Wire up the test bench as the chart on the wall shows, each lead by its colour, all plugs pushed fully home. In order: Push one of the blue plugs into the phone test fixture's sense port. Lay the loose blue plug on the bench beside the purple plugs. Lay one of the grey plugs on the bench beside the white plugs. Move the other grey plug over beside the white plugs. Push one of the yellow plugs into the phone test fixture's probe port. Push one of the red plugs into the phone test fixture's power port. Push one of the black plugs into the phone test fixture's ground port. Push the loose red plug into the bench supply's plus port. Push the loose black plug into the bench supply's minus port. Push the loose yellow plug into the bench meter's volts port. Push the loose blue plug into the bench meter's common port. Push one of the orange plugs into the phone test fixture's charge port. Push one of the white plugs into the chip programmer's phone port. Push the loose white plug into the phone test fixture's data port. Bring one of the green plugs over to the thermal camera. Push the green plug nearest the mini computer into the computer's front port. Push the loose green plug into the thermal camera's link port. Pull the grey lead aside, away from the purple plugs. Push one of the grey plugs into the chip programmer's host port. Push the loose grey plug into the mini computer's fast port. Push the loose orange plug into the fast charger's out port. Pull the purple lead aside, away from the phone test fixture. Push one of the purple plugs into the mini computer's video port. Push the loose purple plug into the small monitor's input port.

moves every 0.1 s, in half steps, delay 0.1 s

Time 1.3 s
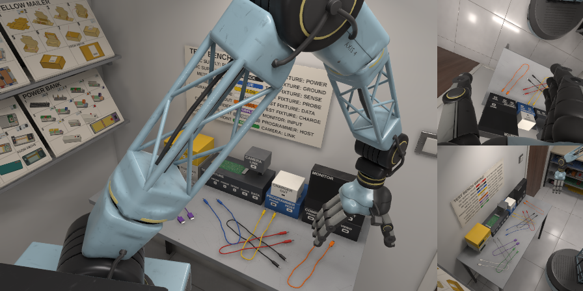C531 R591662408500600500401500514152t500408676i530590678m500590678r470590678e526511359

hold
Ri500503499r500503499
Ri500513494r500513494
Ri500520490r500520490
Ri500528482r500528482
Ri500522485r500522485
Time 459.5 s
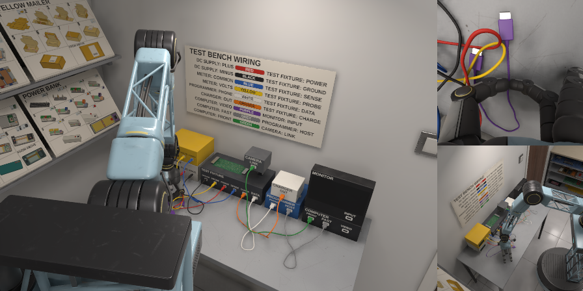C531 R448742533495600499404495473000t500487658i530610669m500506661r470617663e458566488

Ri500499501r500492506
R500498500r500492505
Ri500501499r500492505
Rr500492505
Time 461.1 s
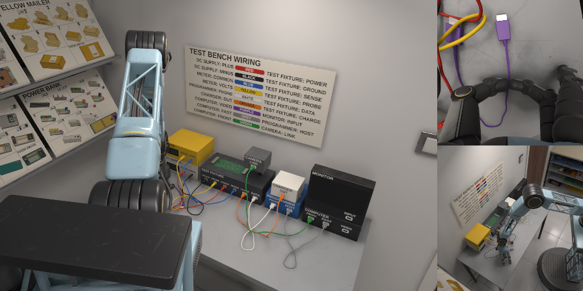C531 R433741537495600498410494457000t500487658i530601674m500506661r470595676e448568488

R428502512500480500500
R428502510500480500500i500498500
R428502510500480500500
R430500510500480498500i500498501
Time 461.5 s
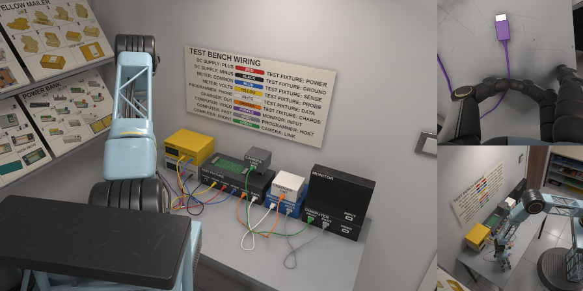C531 R417741540495600496418494443000t500487658i530598675m500506661r470595676e441571489

R434502510502482498500i500496502e450516497
R444506509502486498500e458516497
R458510505500490500500i500497501e468518499
R472512505500492500500e476516499
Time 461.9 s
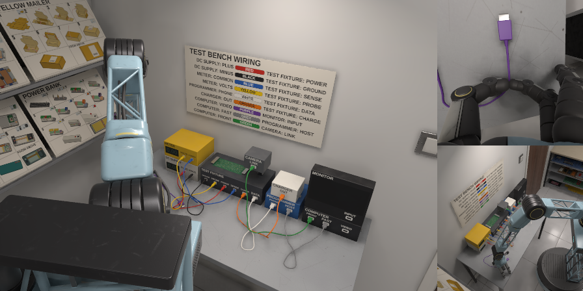C531 R406741541496600496424494435000t500487658i530596676m500506661r470595676e434574488

R480514503e478510497
Re482506498
R496510500
hold
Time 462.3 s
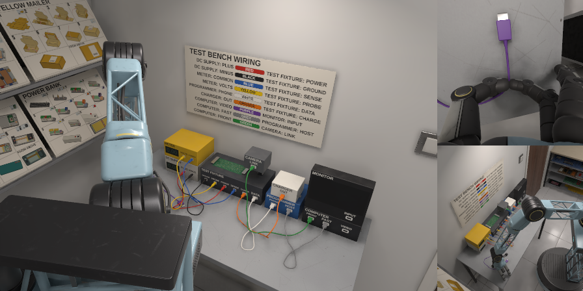C531 R403742542494600494427492432000t500487658i530596675m500506661r470596676e434575489

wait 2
Rt500504497i500501500m500493495r500502499
Rt500498498i500506497m500502497r500510495
Rt500491500i500516491m500512499r500522487
Rt500489500i500523485m500515499r500524485
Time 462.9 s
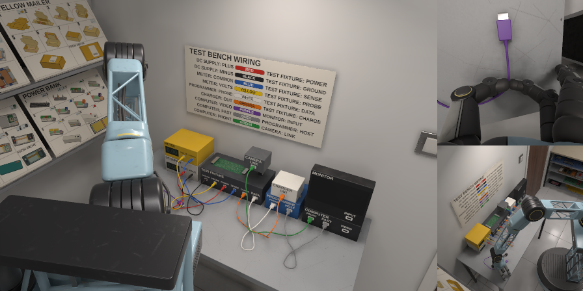C531 R402742542494600494427492432000t500486657i530603672m500509659r470606671e434576489

R500504498504500496500i500521485m500513501r500519486
Ri500515488
Rt500497501i500507494
Ri500503498
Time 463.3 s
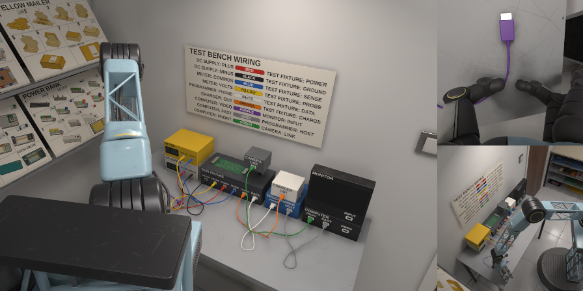C531 R402743542496600496427494432022t500477658i530624657m500522660r470620661e431575488

Rt500499500r500503497
Rr500503497
Ri500499501r500503497
R500500498r500503497
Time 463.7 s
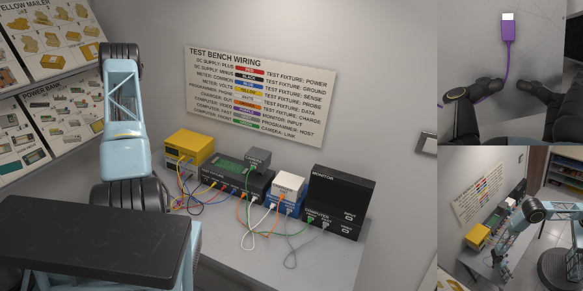C531 R402743542496600496427494432022t500476657i530625657m500522660r470618663e431575488

Rr500506494
R498500498
R498496496r500507494
R498490496
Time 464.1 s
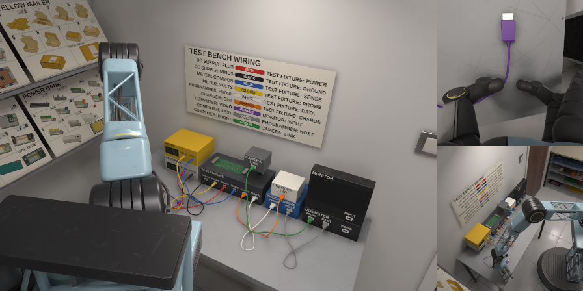C531 R402743541496600496427494432022t500476657i530625657m500522660r470619662e431575488

R500472496r500503497
R500446498r500503497
R500414500
R500388500r500503497
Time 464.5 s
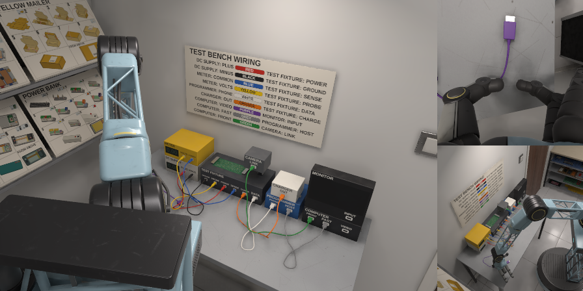C531 R402730541496600497427495432022t500476657i530625657m500522660r470621660e432566485

R500372498500502500500r500505496
R500366498498506500500e509404450
R504388496498522500500
R508428494498548500500r500501499
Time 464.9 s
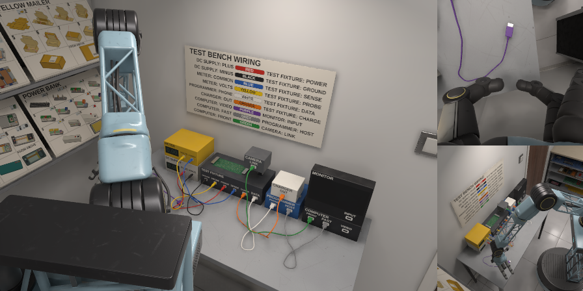C531 R402705540495600498420495441022t500476657i530625657m500522660r470625657e434547476

R512468492498566500500
R514490492498572500500
R512498490498574500500
R514498490500574500500
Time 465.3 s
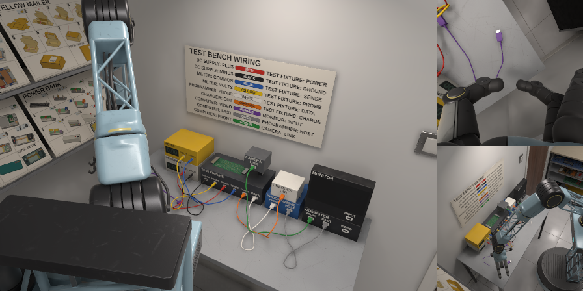C531 R405703539494600499401494489022t500476657i530625657m500522660r470625657e431542471

R512498490500572500500
R512498492500572500500e464492481
R512502492500572500500e460496481
R512500492500572500500e460496481
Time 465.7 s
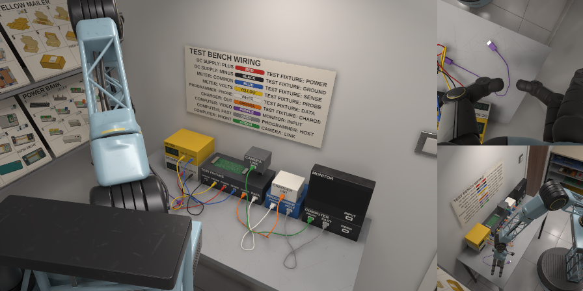C531 R408703537495600502408495540022t500476657i530625657m500522660r470625657e424541467

R514500490500572500500e462496483
R514500490500572500500e462496483
R512500490500572500500e460500483
R512500490500572500500e458502481
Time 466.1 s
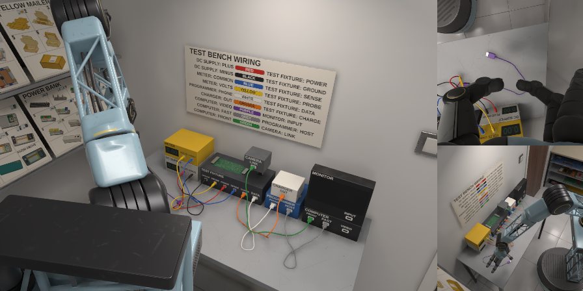C531 R410703536497600504441495581022t500476657i530625657m500522660r470625657e416540464

R512500490500572500500e458504481
R512500492500572500500e456506481
R512500492500572500500
R512500490500572500500
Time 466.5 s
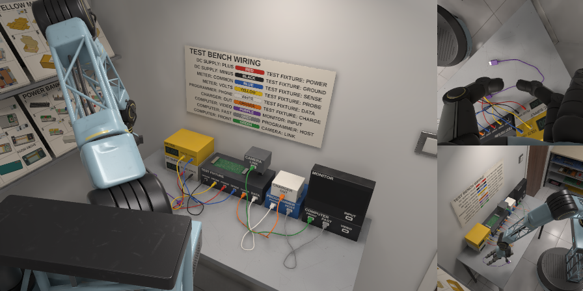C531 R413703534499600505483495598022t500476657i530625657m500522660r470625657e408541460

R512500490500572500500
R512498492500572500500
R512502492500572500500
R512510492500572500500e450528487
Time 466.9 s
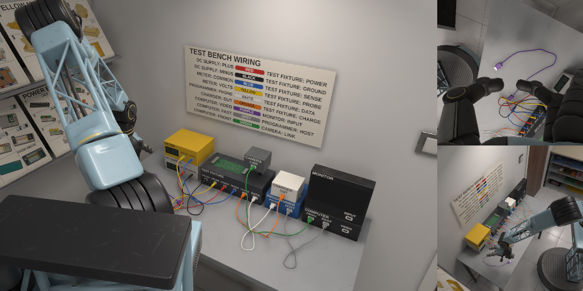C531 R415703532502600505535495594022t500476657i530625657m500522660r470625657e400543457

R510528492500560500500
R506550496500538500500
R504564498500518500500
R504564500500506500500
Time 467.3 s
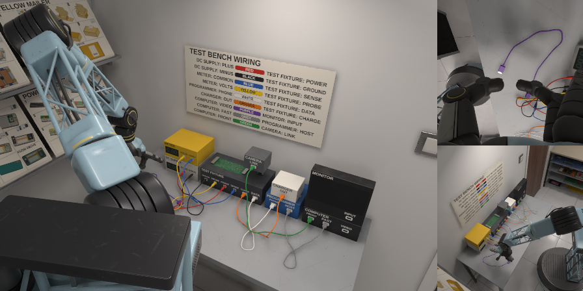C531 R417712531503600504562495579023t500476657i530625657m500522660r470625657e394552459

R500558500
R500556498
R502552500
R500544500
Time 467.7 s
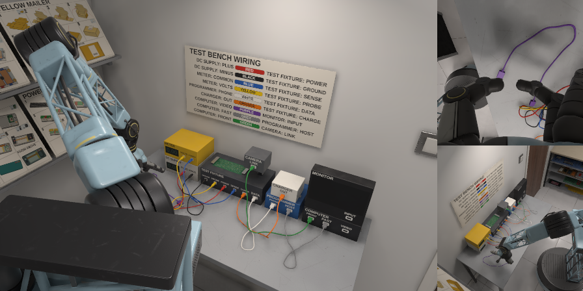C531 R417724531503600504562495578023t500476657i530625657m500522660r470625657e395560465

R500528500
R500512500
hold
R500498500
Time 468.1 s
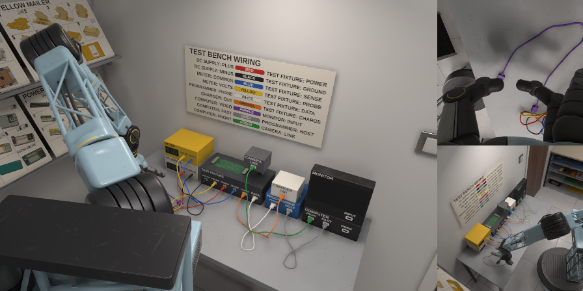C531 R417727531503600504562495578023t500476657i530625657m500522660r470625657e395562466

hold
hold
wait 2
R500468500e490480482
R502432500
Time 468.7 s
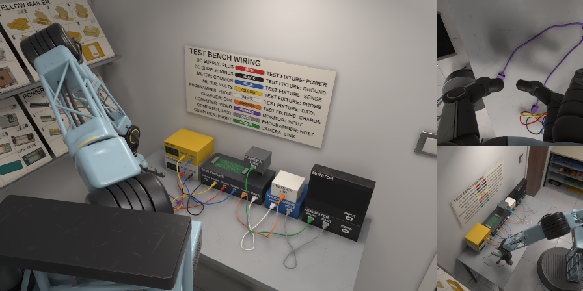C531 R417723532503600504562495578023t500476657i530625657m500522660r470625657e395561465

R506396498
R522386497500502500500
R562412500500506498500
R604450499498510498500e544466505
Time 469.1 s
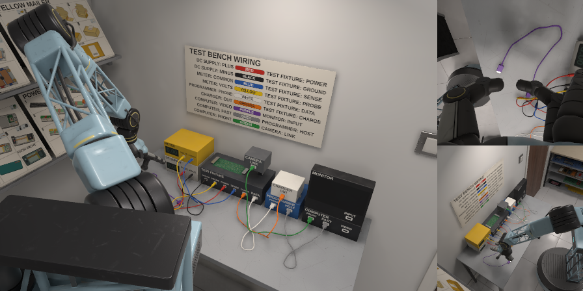C531 R425704531504600505564494577023t500476657i530625657m500522660r470625657e398546457

R632484500498512500500e561484530
R638498500498512500500
R632506500500510500500
R618516499500510500500
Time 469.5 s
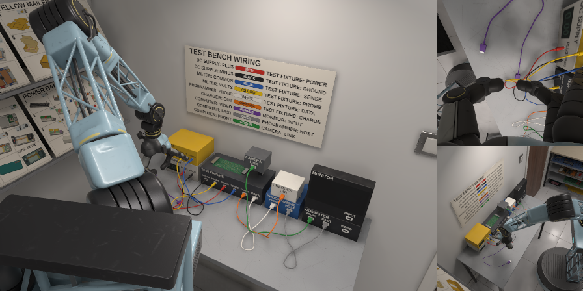C531 R449703531504600504569495572023t500476657i530625657m500522660r470625657e412544464

R584538498
R546556499e527538539
R516564498500502498500e509544532
R502562498e505542528
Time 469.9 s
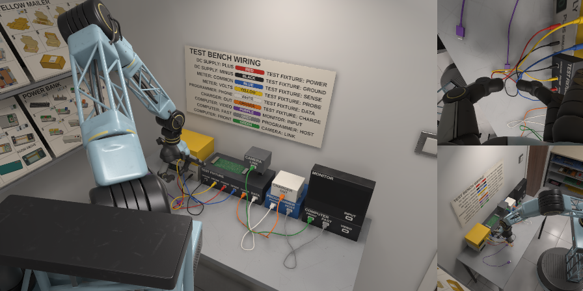C531 R461713531504600504571495570023t500476657i530625657m500522660r470625657e420550472

R500558500
R502554502
R500548500
R498536500
